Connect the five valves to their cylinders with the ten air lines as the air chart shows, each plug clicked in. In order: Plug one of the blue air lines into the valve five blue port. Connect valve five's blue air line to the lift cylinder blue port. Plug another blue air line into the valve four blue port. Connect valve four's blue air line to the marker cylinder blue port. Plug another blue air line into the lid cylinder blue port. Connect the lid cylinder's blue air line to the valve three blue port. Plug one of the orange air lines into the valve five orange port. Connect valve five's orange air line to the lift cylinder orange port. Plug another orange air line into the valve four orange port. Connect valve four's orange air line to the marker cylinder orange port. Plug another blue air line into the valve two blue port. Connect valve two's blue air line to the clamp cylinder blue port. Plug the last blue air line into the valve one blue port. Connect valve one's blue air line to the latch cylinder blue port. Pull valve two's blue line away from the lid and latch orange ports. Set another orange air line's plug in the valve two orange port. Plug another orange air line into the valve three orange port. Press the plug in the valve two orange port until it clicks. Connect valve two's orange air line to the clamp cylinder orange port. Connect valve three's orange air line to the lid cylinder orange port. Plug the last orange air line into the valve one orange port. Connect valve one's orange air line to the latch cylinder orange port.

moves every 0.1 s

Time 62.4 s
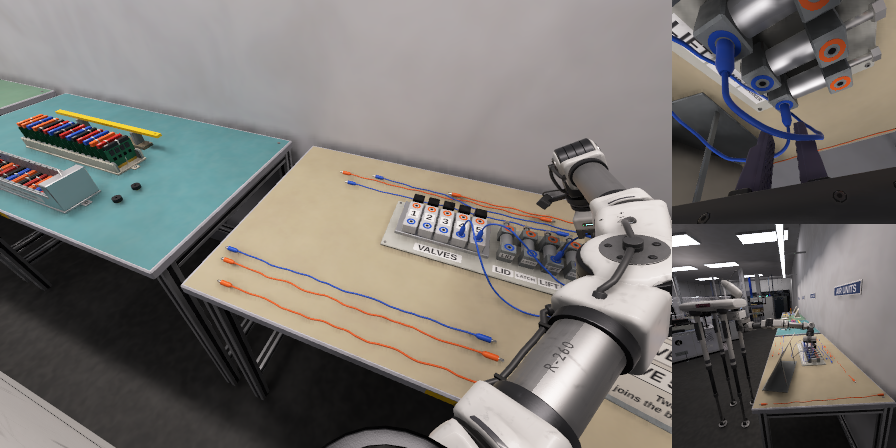C544 R646621356548579461563500577021e581566298

R459454503510518511500
R453463497515529514500
R451475492519536515500
R451484488520537512500
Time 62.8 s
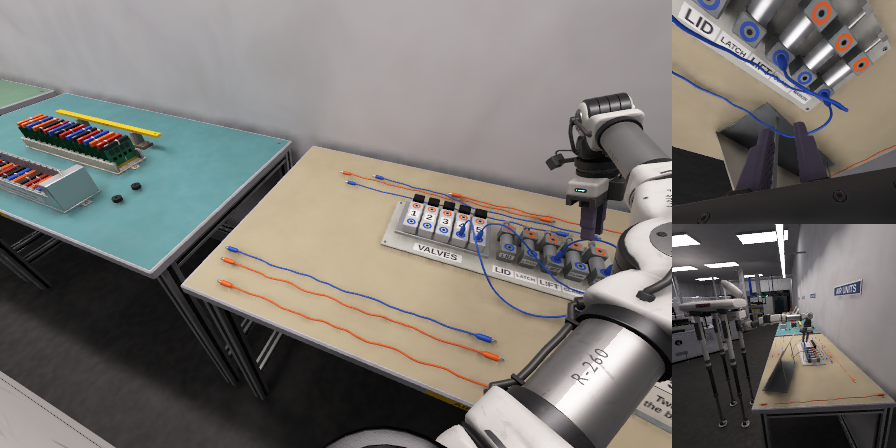C544 R628608355519592467588499547021e582557293

R452491485520536509500
R453496484520535507500
R455500484519535505500
R456503483519535503500
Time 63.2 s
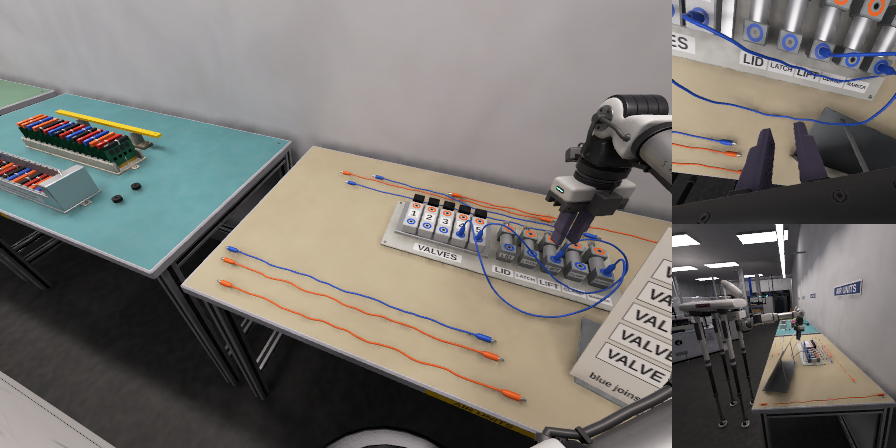C544 R610607349502599488600498501021e591552270

R457506482518534500500
R458508482518533498500
R460510483517532497500
R463512483515532496500e501500458
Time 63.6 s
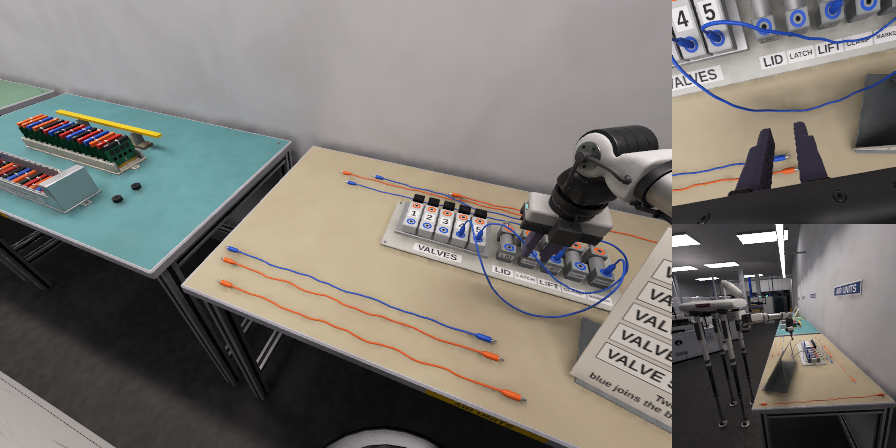C544 R596609343505599509593498463021e594549248

R466513484513531494500e501504469
R469514485512529493500e499501479
R472515486510527492500e501505489
R474515486509527491500e502505499
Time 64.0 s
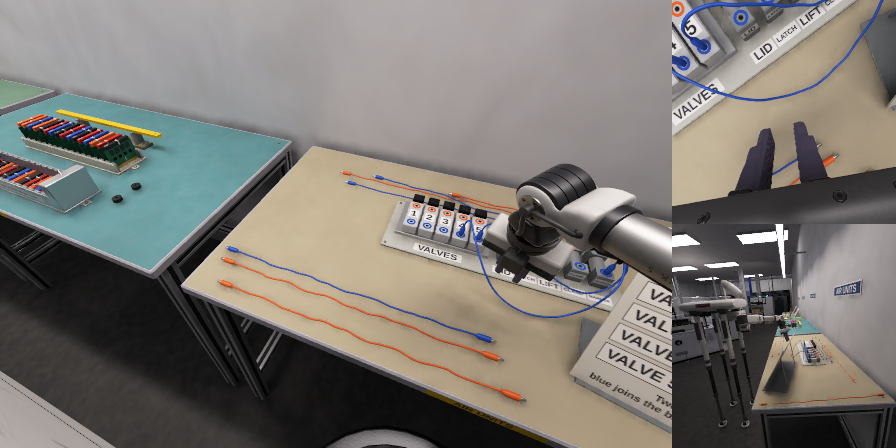C544 R582615336524595521567499426021e594550238

R476516487508527491500e500499511
R477517487507528490500e499494522
R478518486506529489500e503509533
R479519487505530487500e503514546
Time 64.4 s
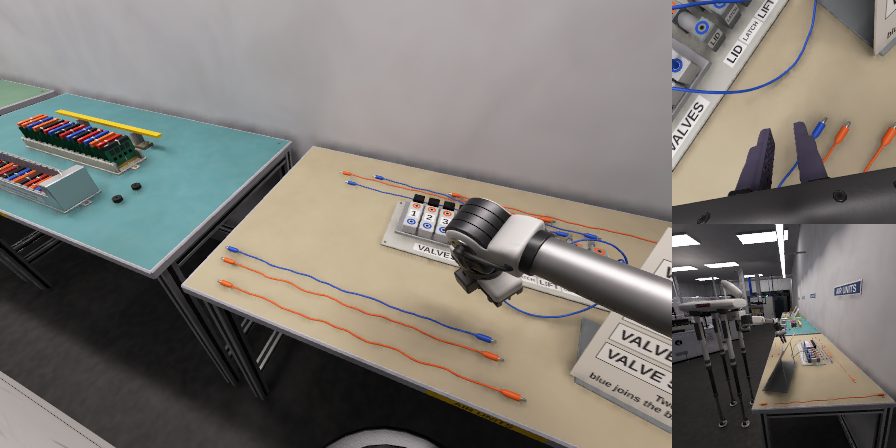C544 R574621332543588518538500408021e594551246

R482522487503533486500e497508560
R485524488501535485500e489500570
R490526488500537483500e485507573
R495527489498537482500e478504571
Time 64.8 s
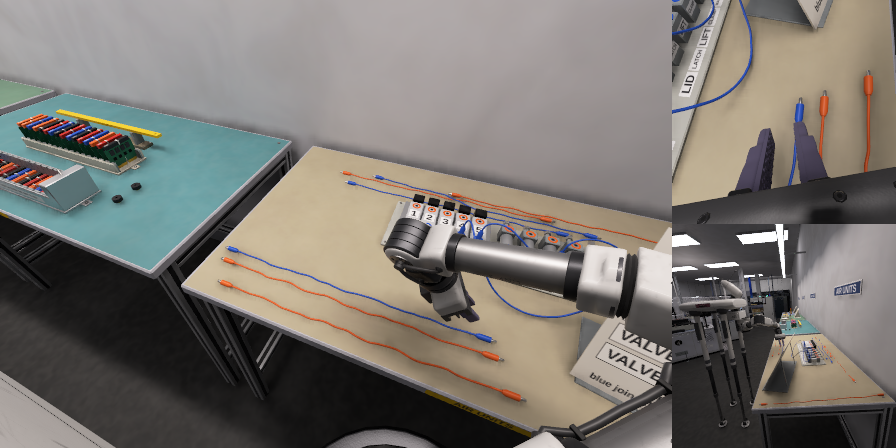C544 R567632326566574491486500401021e591554271

R500524492497529484500e475499559
R503518495497520488500e478496542
R503510497498510494500e488498521
R502504499499504498500
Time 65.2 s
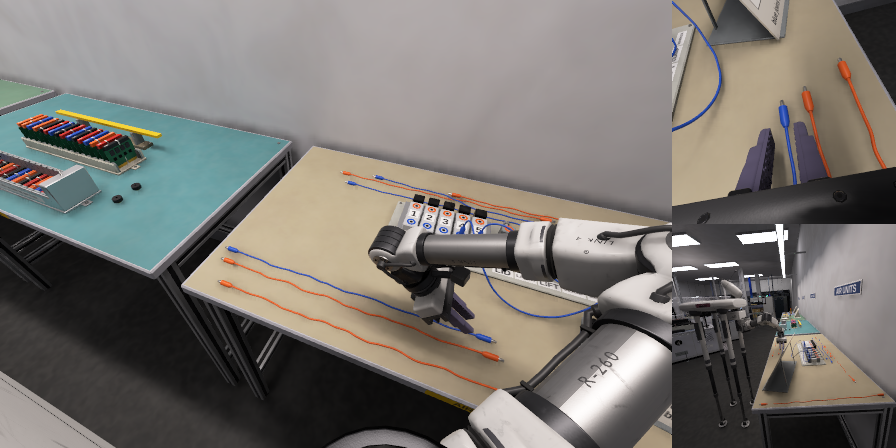C544 R568638324572564471462501407021e583554289

hold
hold
hold
hold
R510503496
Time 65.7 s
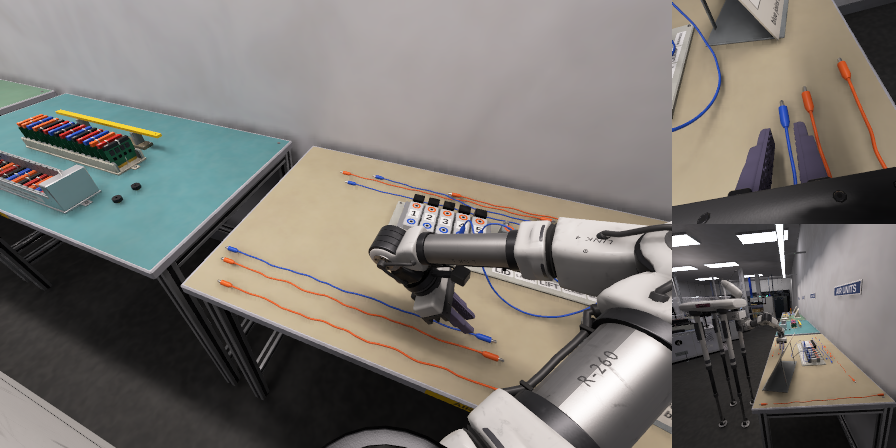C544 R568638324571564471462500408021e583553289

R520507492
R523514490
R518519492
R509516496
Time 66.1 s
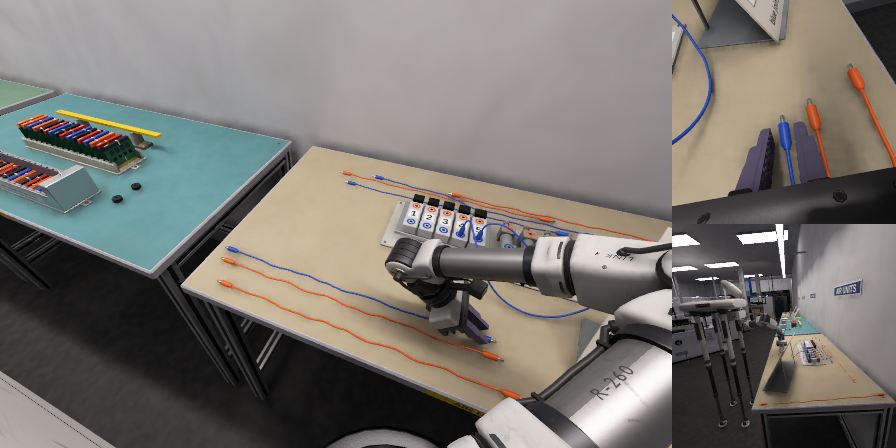C544 R576644321571564471462500408021e586555285

R503509499
R500503501
hold
R500501500
hold
hold
R500501500500500500479
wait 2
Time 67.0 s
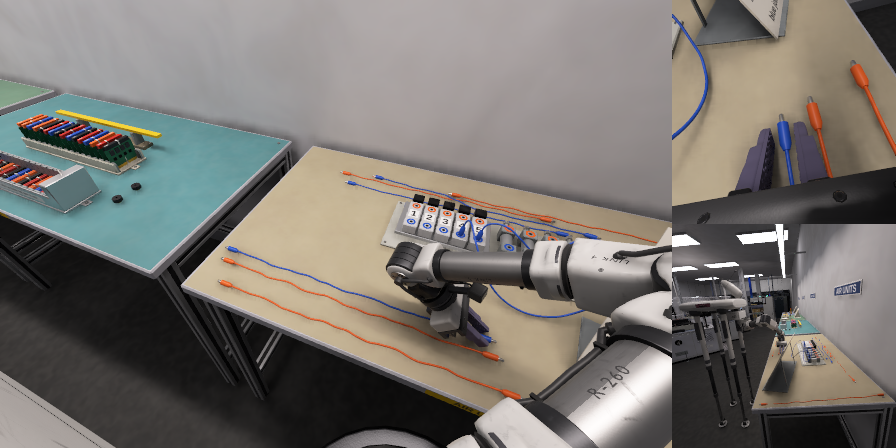C544 R577645321572563471462500408021e586556285

hold
hold
hold
hold
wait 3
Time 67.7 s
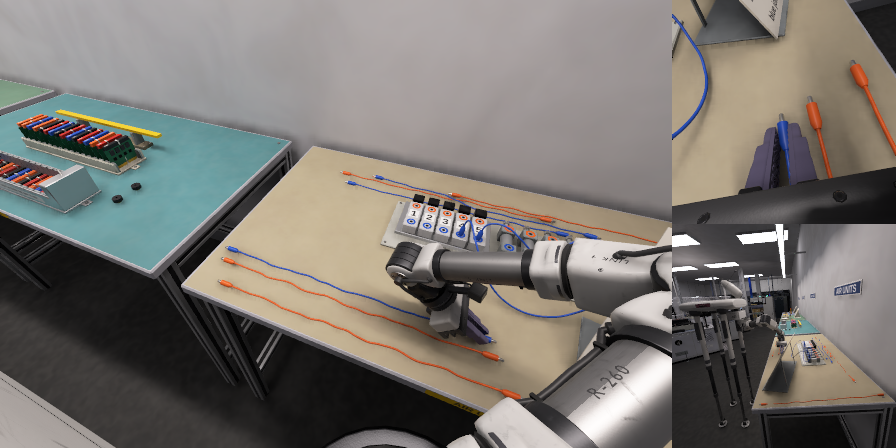C544 R576645321572563471462500408010e586556285

R501499500501497502500
R501496501502491504500
R502490502502482507500
R503485504502475509500e513486457
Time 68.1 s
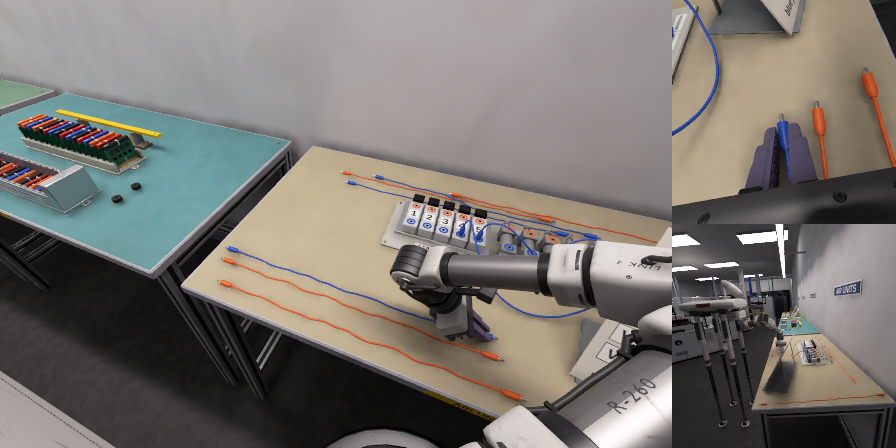C544 R577643321571569484478500402010e587552280

R505480507501470512500e518493439
R507477511500466513500e520505426
R510474515500466513500e513503426
R510474516499468512500e508508433
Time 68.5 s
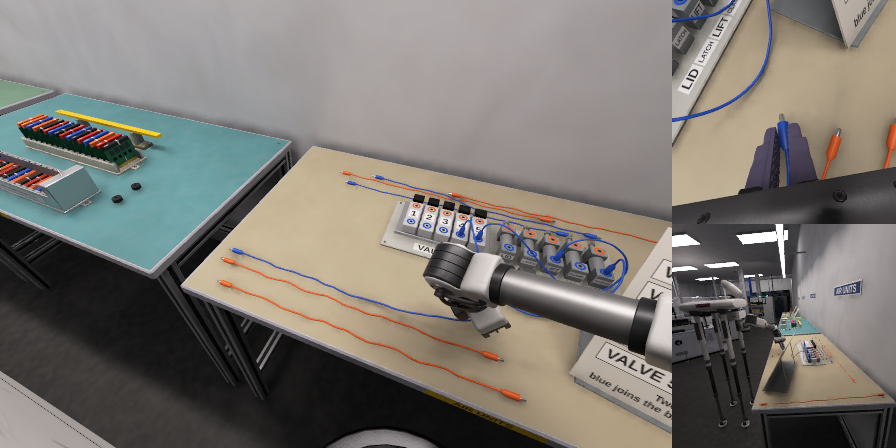C544 R580634326558581513522500403010e594552254

R511476517497470510500e504509445
R510478517496472510500e501507458
R511479517496473509500e497499471
R510480517495474509500
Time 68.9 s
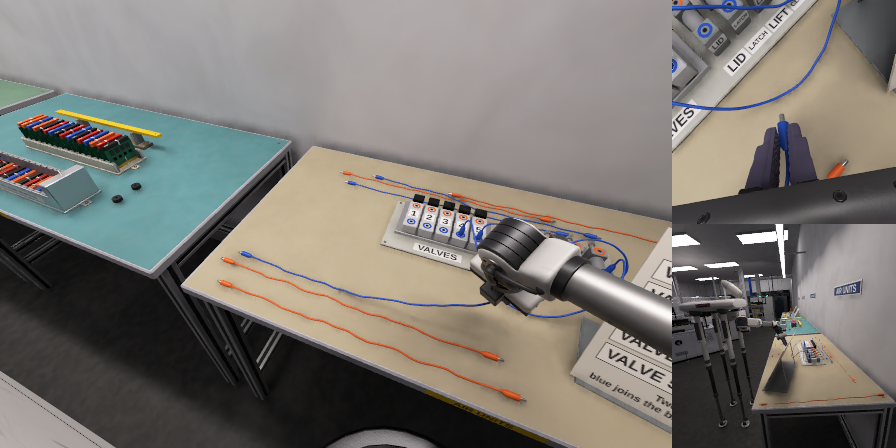C544 R584625333538589527558500418010e594553236

R510481518494475508500
R511482519492475508500
R512483519491474507500
R512484520490473507500
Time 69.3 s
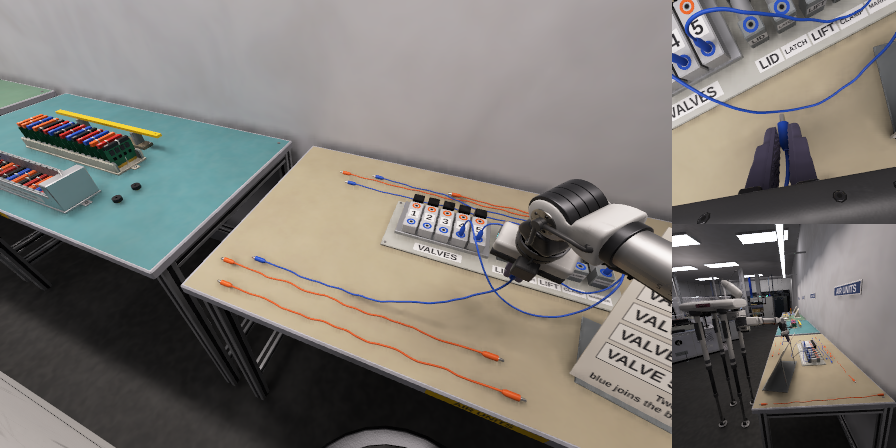C544 R588619339521594526579500439010e594553236

R512484522489471506500
R513486524486469506500
R514488526484468505500
R515490527482467503500
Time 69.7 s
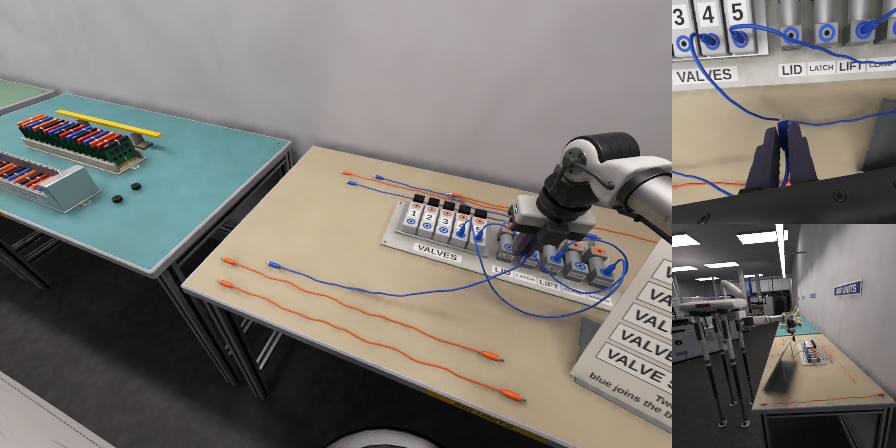C544 R594612350501599510598500482010e595555250

R515493527481465500500
R515496527480465498500
R515500527479465495500
R515504526479466493500
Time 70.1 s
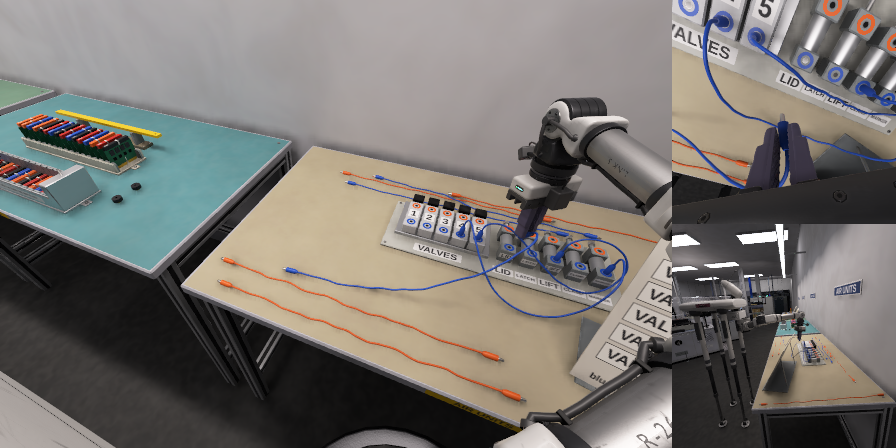C544 R599611361505598483595500530010e589555277

R514509524479466490500
R513513522480466487500
R512518520480468484500
R511522518481471481500
